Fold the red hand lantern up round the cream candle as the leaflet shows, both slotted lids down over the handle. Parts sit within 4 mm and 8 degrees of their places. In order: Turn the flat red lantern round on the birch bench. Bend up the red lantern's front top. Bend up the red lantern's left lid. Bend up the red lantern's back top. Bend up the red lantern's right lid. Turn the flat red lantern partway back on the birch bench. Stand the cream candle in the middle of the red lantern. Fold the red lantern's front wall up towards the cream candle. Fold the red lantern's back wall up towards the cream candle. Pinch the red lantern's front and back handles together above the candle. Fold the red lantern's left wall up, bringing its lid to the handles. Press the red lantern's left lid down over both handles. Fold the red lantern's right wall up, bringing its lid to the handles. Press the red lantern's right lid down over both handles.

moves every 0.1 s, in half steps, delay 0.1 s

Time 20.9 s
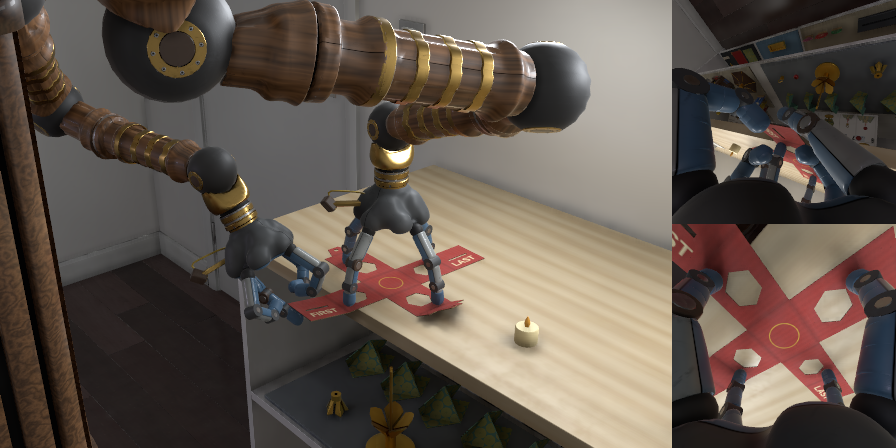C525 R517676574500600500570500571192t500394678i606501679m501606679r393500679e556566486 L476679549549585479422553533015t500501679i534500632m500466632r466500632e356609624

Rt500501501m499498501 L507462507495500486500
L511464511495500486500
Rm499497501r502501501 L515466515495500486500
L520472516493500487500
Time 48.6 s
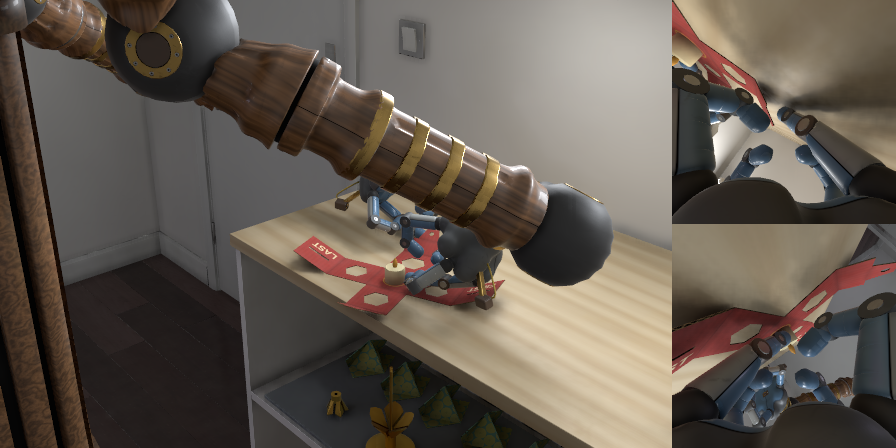C525 R525675569432563538445422531014t500500679i534500632m500534632r466500632e552595445 L537676617550564441459577549015t500500679i534500632m500466632r466500632e406594632

R498512498 L503498492
R498506500
hold
Rt500498501
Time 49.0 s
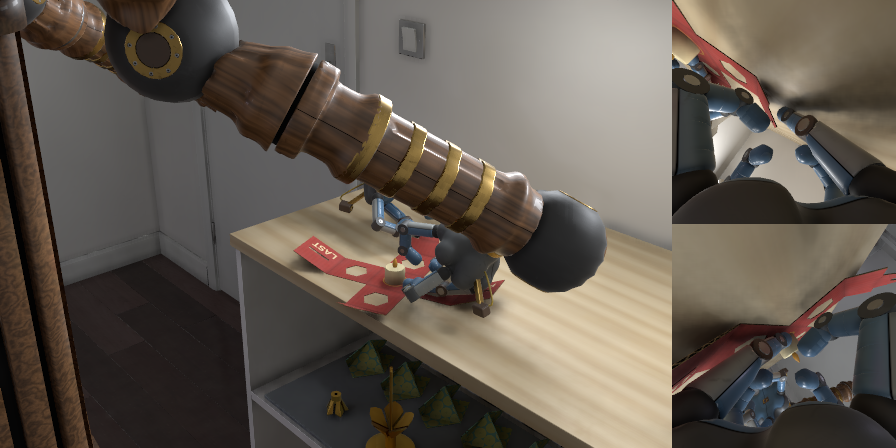C525 R525677569433563538445422531012t500502678i534500632m500534632r466500632e552596445 L537676616550564442459577549015t500500679i534500632m500466632r466500632e407595632

hold
Rt500497502
R498498498
Rt500496502
L498496500
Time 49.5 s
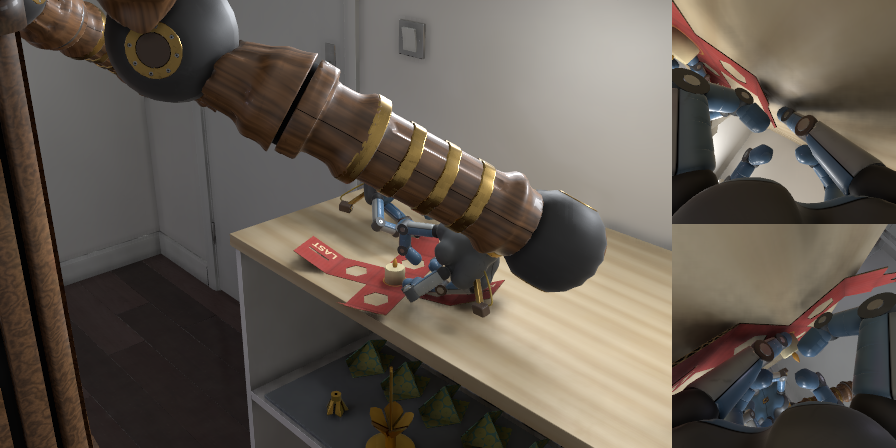C525 R525677569433563538445422531013t500502678i534500632m500534632r466500632e552596445 L537676616550564442459577549015t500500679i534500632m500466632r466500632e407595632

Rt500496502
hold
Rt500495502 L498498498
hold
L496498496
